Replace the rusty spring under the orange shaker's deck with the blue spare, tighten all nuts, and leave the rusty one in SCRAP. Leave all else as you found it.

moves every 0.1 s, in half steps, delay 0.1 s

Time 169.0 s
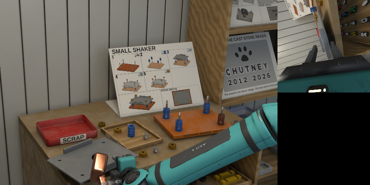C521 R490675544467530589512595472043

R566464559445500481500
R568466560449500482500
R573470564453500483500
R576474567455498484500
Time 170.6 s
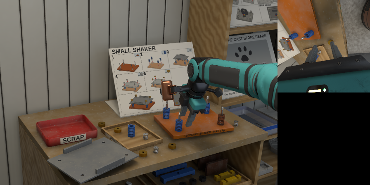C521 R550662604486594531534534412043

R621496617473500486500
R620496618473500487500
R620496617473500487500
R614500610473500487500
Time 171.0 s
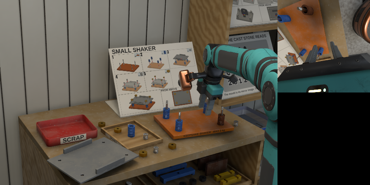C521 R570661624493598516536518408043

R603504600476500489500
R573514571482500491500
R544520542
R516518515495500496500
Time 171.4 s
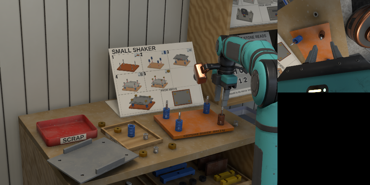C521 R588661641498600502537503407043

R506512502
hold
hold
hold
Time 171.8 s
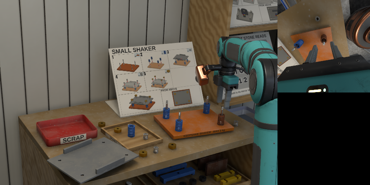C521 R590663643500600500537500407043

R504518501
R504536501
R504560501
R503570499
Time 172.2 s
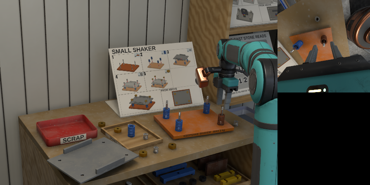C521 R590666643500600500537500407043

R503566499
R503552499
R502530501
R502514501500500500460
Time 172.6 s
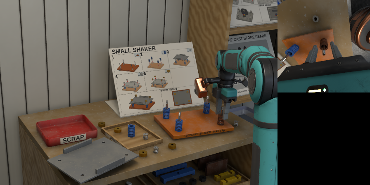C521 R590677643500600500537500407043

R502504501500500500460
R503502499500500500460
hold
hold
hold
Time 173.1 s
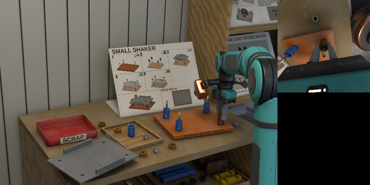C521 R590678643500600500537500407026

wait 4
R503486499
R503466499
R503438499
R504418500
R504406501
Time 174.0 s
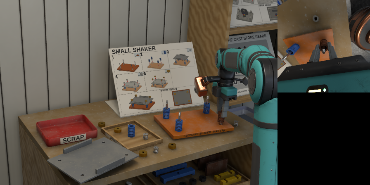C521 R590673643500600500537500407026

R502400501
R498398499
R488402497
R454428492
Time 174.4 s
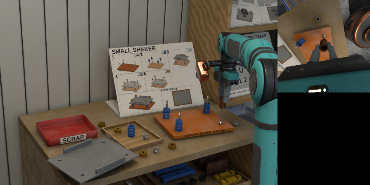C521 R589657643500600500537500407026

R410460488
R367496482
R345516477
R336528475
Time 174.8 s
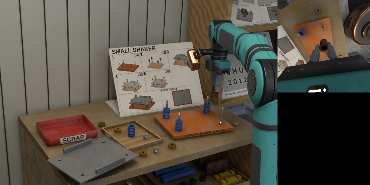C521 R577647641501600500537500407026

R331532475
R329532474
R329532474
R329532474
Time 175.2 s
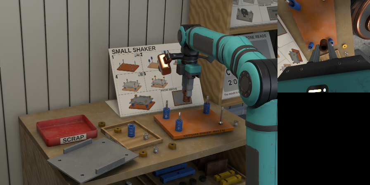C521 R548652637501600500537499407026

R329532474
R329532476
R329532474
R331532475
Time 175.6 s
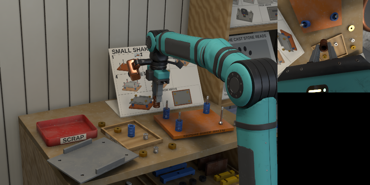C521 R519657633501600500537500407026

R329532474
R329532476
R329532476
R330532476501498503500
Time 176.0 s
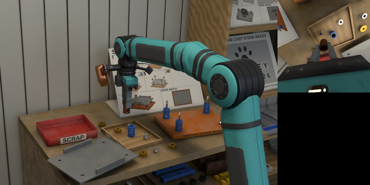C521 R490662628501600500537500407026

R330532476
R329532475
R332534476
R350542476
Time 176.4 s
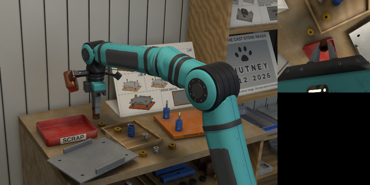C521 R461667624501600500538500407026

R378552482
R423562487
R463564495
R492552499
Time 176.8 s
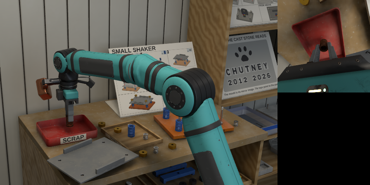C521 R438676621500600500538500407026

R502530501
hold
hold
R502502501500500500518
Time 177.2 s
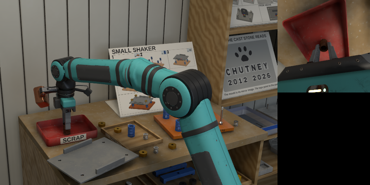C521 R437682621500600500538501407026

hold
hold
R504500500
R504496500
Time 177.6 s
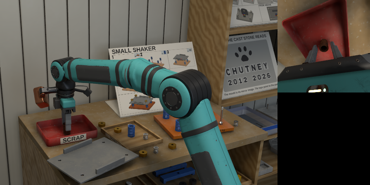C521 R437683621500600500538500407044

R504480500
R509460504
R536436519
R567422536
R605426545500498500500
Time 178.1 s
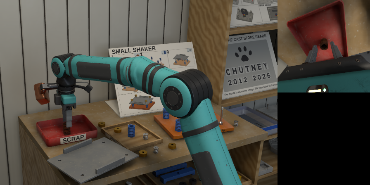C521 R438678622500600500538500407044

R631444538
R651476512
R662500485500498500500
R668518466
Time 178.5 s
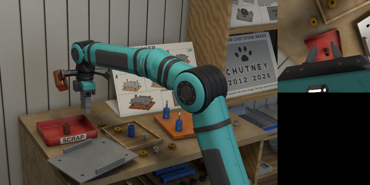C521 R457667628500600500539500408044

R669526458500498500500
R660530461
R641534464499498497500
R598532474
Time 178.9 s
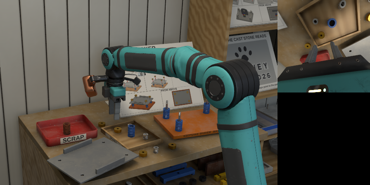C521 R485671622499600500540501408044

R556530487
R521520496
R507512499500500500500
hold
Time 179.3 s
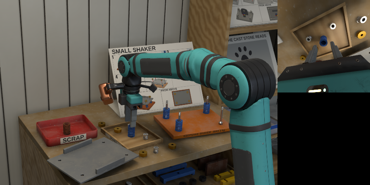C521 R498676618500600500540500408044

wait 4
R504498502
hold
hold
R502498501
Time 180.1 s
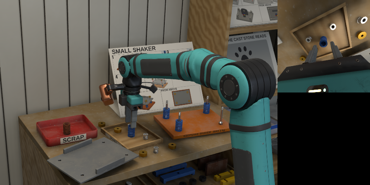C521 R498676618500600500540500408044

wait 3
R505512502
R509524504
R509532504
R508530501
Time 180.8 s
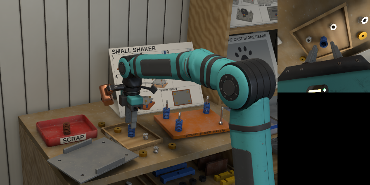C521 R498678619500600500540500408044

hold
R503510499500500500460
R502502501500500500460
R502500501500500500460
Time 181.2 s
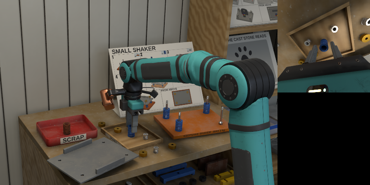C521 R499682619500600500540500408044

hold
hold
hold
R503500499500500500473
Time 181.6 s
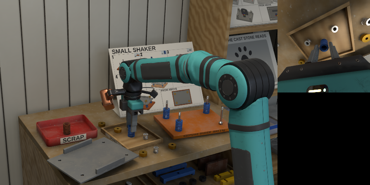C521 R499682619500600500540500408027

hold
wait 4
R504486502
R509472504
R534456517
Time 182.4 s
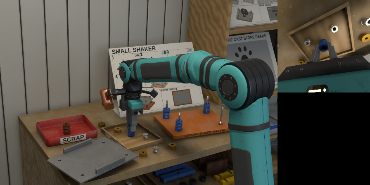C521 R499681619500600500540500408026

R565448531
R601446549
R622446561500502500500
R633450565500502500500
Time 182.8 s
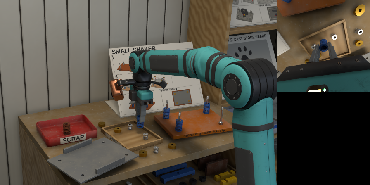C521 R510672625500600500540500408026

R636452568
R639452568500502500500
R640454564
R647460548501502498500
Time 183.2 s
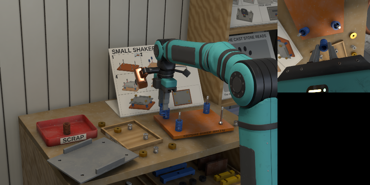C521 R532664636499600500539500408026

R653468533501502498500
R657472519
R660474511501502498500
R660476509501502498500
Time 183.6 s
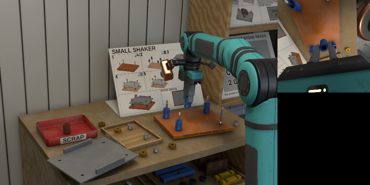C521 R558658641499600500538500408026

R659478508
R641486507
R618496506499502497500
R576508504
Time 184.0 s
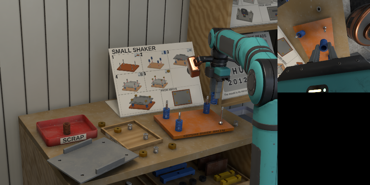C521 R583654643499600500537501407026

R540516503
R513516501500500500500
hold
hold
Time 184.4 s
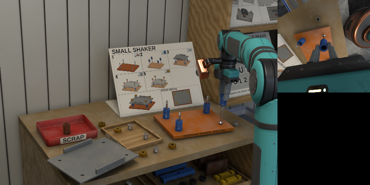C521 R590656643500600500537500407026

hold
R502502501
R502506501
R502512501
R502518501
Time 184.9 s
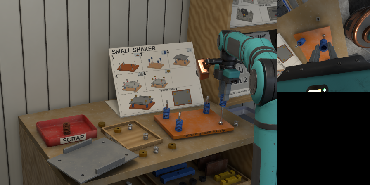C521 R590657643500600500537500407026

R503532499
R503546499
R504562500
R504570501
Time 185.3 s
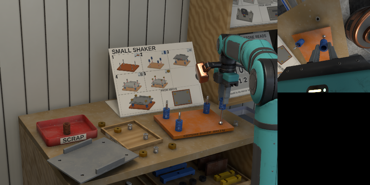C521 R590661643500600500537500407026

R504576501
R502572501
R503556499
R503534499
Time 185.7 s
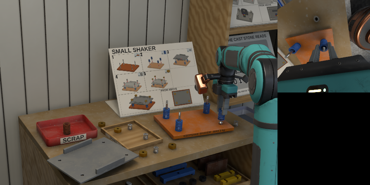C521 R590674643500600500537500407026

hold
hold
hold
hold
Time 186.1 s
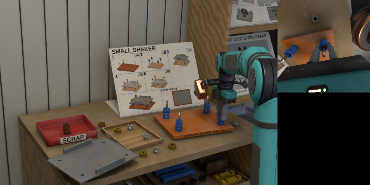C521 R590678643500600500537500407026

hold
R502504501
hold
hold
R504504501500500500518
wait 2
R503500499
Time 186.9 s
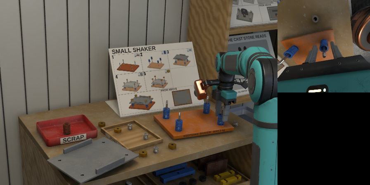C521 R590678643500600500537500407044

R503490499
R503472499
R501446498
R501418498
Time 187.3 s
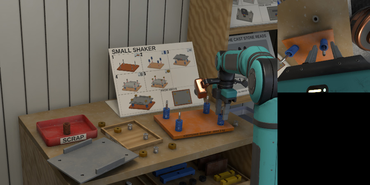C521 R590676643500600500537500407044

R486416481507500503500
R460430454519500507500
R431458419530500512500
R408478395539500516500
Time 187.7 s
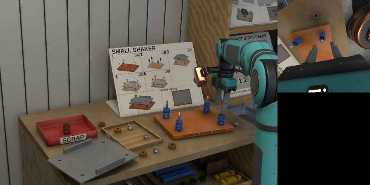C521 R586663639498600506537506407044

R396492383542500519503
R392496379546500521500
R390498377546500521500
R390496376546500519500
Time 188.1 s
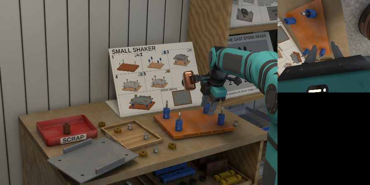C521 R568661620489595530535532412047

R389496375546500519500
R389494375546500519500
R395494379544498519500
R404494388542498519500
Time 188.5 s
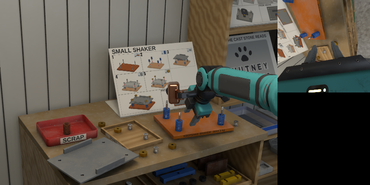C521 R549660599480581555530558424047

R410494397538498519500
R420494406534498517500
R424494414531498515500
R428494418530498513500
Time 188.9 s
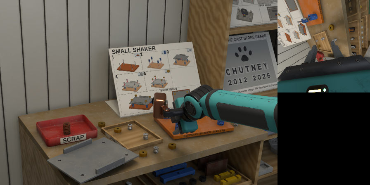C521 R534659581473565571524576439047

R431494420527498513500
R433494423528498511500
R433494424528498512500
R431500426528500512500
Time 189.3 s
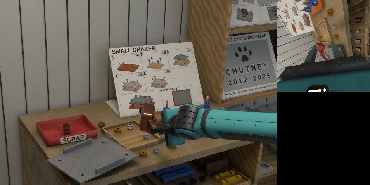C521 R522658568469551581519586453047

R425510431529500513500
R418520434529500513500
R409532434532498512500
R397544432533498514500
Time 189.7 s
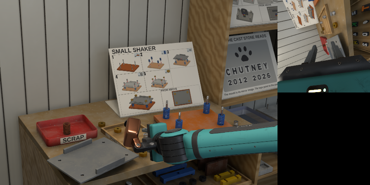C521 R509660556467534588512594468047

R388554428535498515500
R384558429535500515500
R387560431535500514500
R409560443530500512500
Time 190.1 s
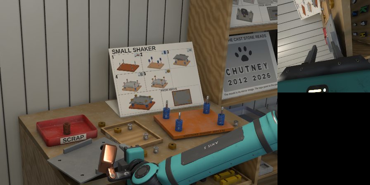C521 R490668544464514592504599487047

R431560458522500509500
R462550477513500505500
R485538490
R499522497
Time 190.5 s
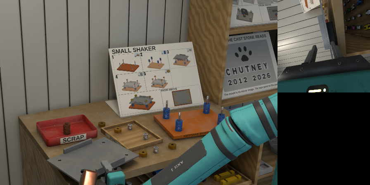C521 R478678537464500593500600500047

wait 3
R502500501
hold
hold
R502498501
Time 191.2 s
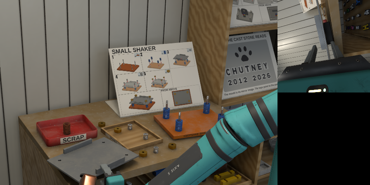C521 R478680537464500593500600500047

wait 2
R500498506
R497498514
R491498529
R487500544
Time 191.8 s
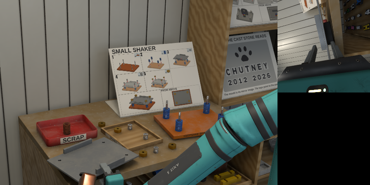C521 R478679538464500593500600500047

R483500555
R481500559
R484498547
R489498534
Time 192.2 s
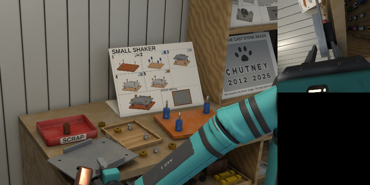C521 R474680547464500593500600500047

R495498518
R500500506500500500460
R502500501500500500460
R503500499500500500466
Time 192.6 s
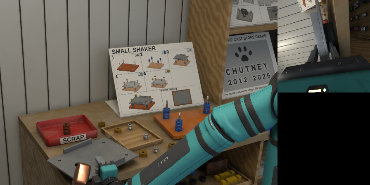C521 R473679550464500593500600500025

hold
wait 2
R503492499
R503486499
R503470499
